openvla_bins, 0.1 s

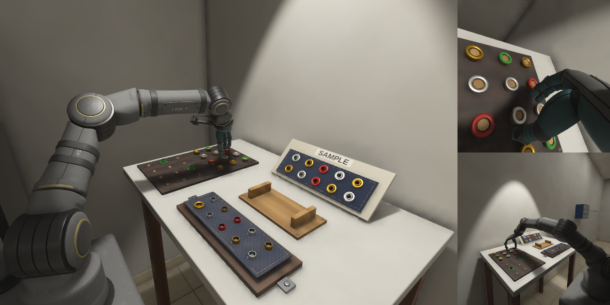R -17 -9 873, 0 93 37, 25 -36 90, 52, tips 13 7 105, 17 72 105, 4 72 105. Base. Camera 359, 0 -93 -38

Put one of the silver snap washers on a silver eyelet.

129 133 130 128 128 128 109 128 133 128 128 124 128 128 124 128 128 128 128
